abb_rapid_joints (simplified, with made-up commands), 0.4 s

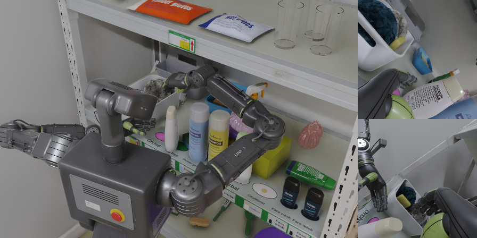R joints 105 30 -81 98 100 -50 -12, 492 42 255, 31 21 -93, 15 95 27, 59, tips 15 10 124, 21 84 126, 4 84 126, -12 84 122, -27 87 109. L joints 37 74 -62 126 119 9 44, 444 138 111, 17 -98 -1, -97 -17 15, 96, tips 15 12 123, 21 -105 124, 4 -106 125, -12 -106 122, -28 -104 102. Torso joints 450. Base. Camera -665 -522 1065, 74 35 -58, 42 -91 -1
T_ROB_R: MoveAbsJ [104.8,30.4,-80.8,97.9,99.6,-49.8,-12.4], v10, fine, tool0;
T_ROB_R: g_MoveTo 58.9;
T_ROB_R: Set_thumb [14.8,10.0,124.4];
T_ROB_R: Set_index [20.5,84.0,125.9];
T_ROB_R: Set_middle [3.7,83.8,125.7];
T_ROB_R: Set_ring [-12.4,84.5,121.5];
T_ROB_R: Set_little [-27.2,86.6,109.4];
T_ROB_L: MoveAbsJ [37.2,74.4,-62.3,125.9,119.0,9.0,44.0], v10, fine, tool0;
T_ROB_L: g_MoveTo 96.0;
T_ROB_L: Set_thumb [15.1,11.8,122.9];
T_ROB_L: Set_index [21.4,-105.3,124.4];
T_ROB_L: Set_middle [4.2,-106.1,125.5];
T_ROB_L: Set_ring [-12.2,-106.2,121.6];
T_ROB_L: Set_little [-28.0,-104.3,102.3];
Set_torso [450.3];
Set_base [0.0,0.0,0.0];

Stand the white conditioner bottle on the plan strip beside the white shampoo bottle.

T_ROB_R: MoveAbsJ [103.3,20.0,-78.2,81.0,113.9,-69.3,-36.4], v200, fine, tool0;
T_ROB_R: g_MoveTo 59.0;
T_ROB_R: Set_thumb [14.9,10.1,124.4];
T_ROB_R: Set_index [20.5,83.3,125.9];
T_ROB_R: Set_middle [3.7,83.6,125.7];
T_ROB_R: Set_ring [-12.4,84.7,121.5];
T_ROB_R: Set_little [-27.2,87.0,109.5];
T_ROB_L: MoveAbsJ [37.1,74.4,-62.2,125.9,118.9,9.0,44.1], v10, fine, tool0;
T_ROB_L: Set_thumb [15.0,12.2,122.9];
T_ROB_L: Set_index [21.4,-105.2,124.7];
T_ROB_L: Set_middle [4.3,-106.2,125.5];
T_ROB_L: Set_little [-27.3,-104.0,102.1];
